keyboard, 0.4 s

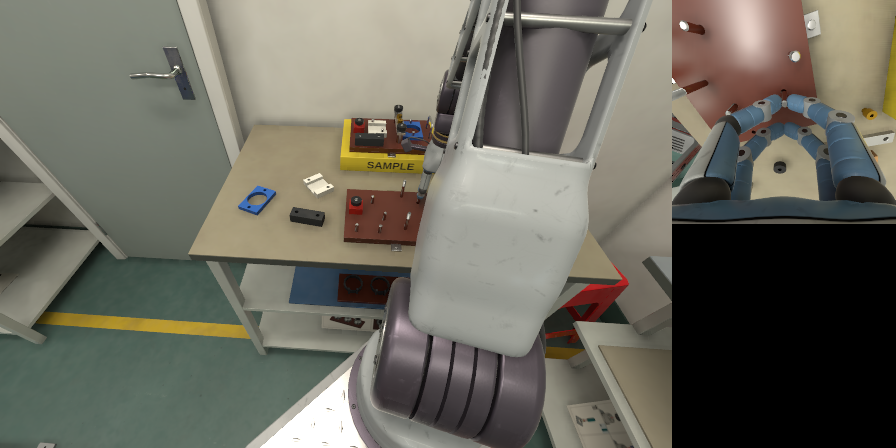R 234 486 546, 0 100 1, 32 -1 95, 3, tips 18 -9 146, 18 11 146, -18 6 146, -18 -6 145. Base. Camera 543, 0 74 67, 100 0 0

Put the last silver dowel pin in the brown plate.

> f10 x3
